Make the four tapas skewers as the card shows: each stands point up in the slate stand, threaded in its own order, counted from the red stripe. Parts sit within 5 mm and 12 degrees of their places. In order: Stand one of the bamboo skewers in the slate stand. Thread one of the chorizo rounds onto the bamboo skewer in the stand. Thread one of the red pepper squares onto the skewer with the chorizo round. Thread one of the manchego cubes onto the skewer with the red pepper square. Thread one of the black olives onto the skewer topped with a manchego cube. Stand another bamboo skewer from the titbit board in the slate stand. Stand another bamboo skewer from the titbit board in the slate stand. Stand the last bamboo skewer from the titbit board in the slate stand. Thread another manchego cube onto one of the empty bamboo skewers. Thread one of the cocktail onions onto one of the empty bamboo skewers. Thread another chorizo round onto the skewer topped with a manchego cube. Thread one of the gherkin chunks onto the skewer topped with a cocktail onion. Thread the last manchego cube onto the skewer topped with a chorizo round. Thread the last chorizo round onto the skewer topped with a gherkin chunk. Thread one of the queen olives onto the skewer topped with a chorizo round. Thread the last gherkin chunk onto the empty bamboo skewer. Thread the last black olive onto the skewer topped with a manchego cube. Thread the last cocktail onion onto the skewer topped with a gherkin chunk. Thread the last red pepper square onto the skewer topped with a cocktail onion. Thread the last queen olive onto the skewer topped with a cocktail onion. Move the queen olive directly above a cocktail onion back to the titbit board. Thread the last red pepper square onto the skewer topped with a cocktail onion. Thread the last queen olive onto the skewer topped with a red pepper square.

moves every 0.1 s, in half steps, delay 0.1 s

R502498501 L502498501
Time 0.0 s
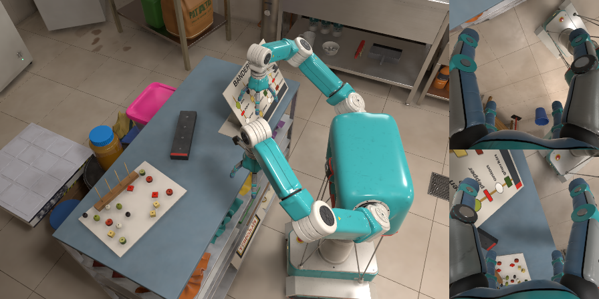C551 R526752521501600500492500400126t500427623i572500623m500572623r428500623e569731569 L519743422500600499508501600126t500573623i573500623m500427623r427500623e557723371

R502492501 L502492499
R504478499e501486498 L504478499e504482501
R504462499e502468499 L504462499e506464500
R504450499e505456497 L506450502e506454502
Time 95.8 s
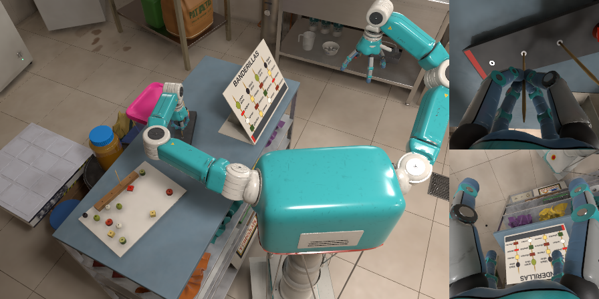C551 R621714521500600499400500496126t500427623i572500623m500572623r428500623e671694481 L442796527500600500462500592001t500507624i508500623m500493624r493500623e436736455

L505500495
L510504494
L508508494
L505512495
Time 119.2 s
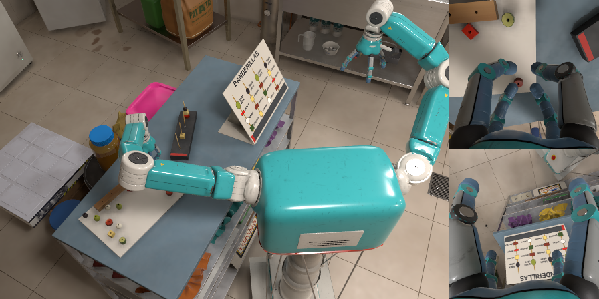C551 R621714521500600499400500496126t500427623i572500623m500572623r428500623e671694481 L412788469500600500495500600030t500522623i521500623m500479623r479500623e433709405

L454516407500494500500r499500500
L452518405498492499500t500501500i501500500m500499500r498500500
L452518405500492500500r499500500
L452516405500494500500i501500500m500499500r499500500
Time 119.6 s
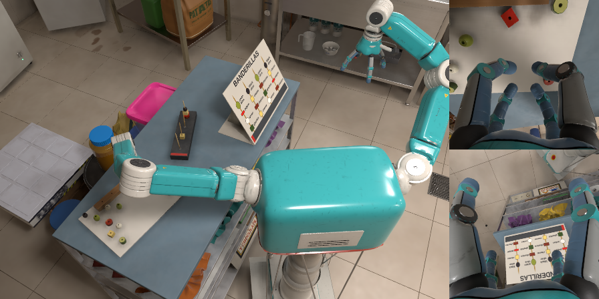C551 R621714521500600499400500496126t500427623i572500623m500572623r428500623e671694481 L402793449500600500490500599032t500523623i522500623m500478623r477500623e437704396

L454516405499494502500
L454518407499494502500e508500475
L455520410500494500500e504506478
L458524417500494500500e500510485
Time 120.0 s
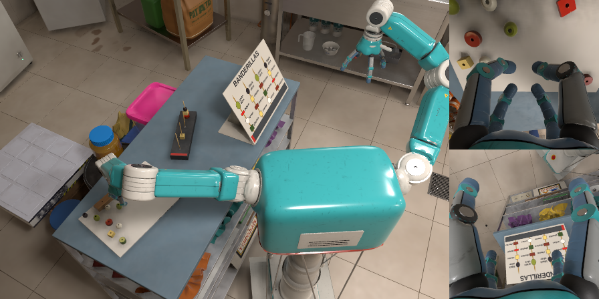C551 R621714521500600499400500496126t500427623i572500623m500572623r428500623e671694481 L393797431500600500486500599032t500523623i523500623m500477623r477500623e439704391

L464528431
L476530450500496500500
L487526472
L493520486
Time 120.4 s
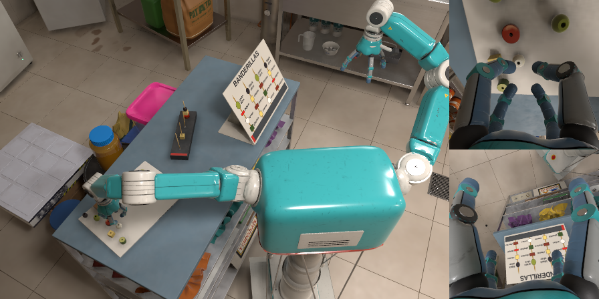C551 R621714521500600499400500496126t500427623i572500623m500572623r428500623e671694481 L387803418500600500483500598032t500523623i523500623m500477623r477500623e437707391

L498510493
hold
hold
hold
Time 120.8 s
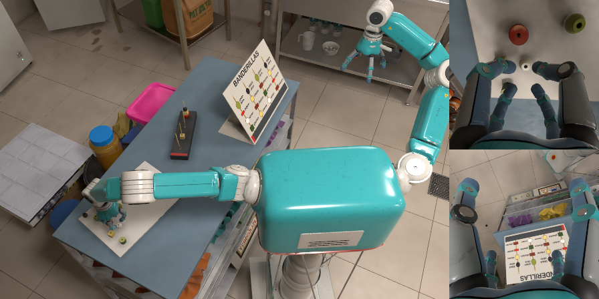C551 R621714521500600499400500496126t500427623i572500623m500572623r428500623e671694481 L386806417500600500483500598032t500523623i523500623m500477623r477500623e437707391

hold
L500498500
L499498502
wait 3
L504514499
